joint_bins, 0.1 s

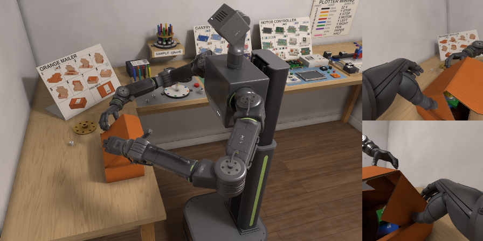R joints 39 47 -44 91 119 -35 -28, 565 -119 956, 1 75 -66, 77 41 49, 39, tips 13 14 104, 18 66 106, 4 66 105, -11 66 102, -23 68 92. L joints 73 58 -77 102 112 -31 4, 547 112 1032, -7 -63 -77, -83 46 -30, 72, tips 12 3 104, 18 -81 105, 4 -82 105, -11 -82 102, -23 -78 91. Torso joints 720. Base. Camera 562 1018 1769, -22 -79 -57, -96 27 1

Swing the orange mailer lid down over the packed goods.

128 128 128 128 128 128 128 118 128 128 128 128 128 128 128 128 128 128 128 128 128 128 128 145 119 116 136 107 121 166 226 128 128 128 128 128 128 128 128 128 128 128 128 128 128 128 128 128 128 128
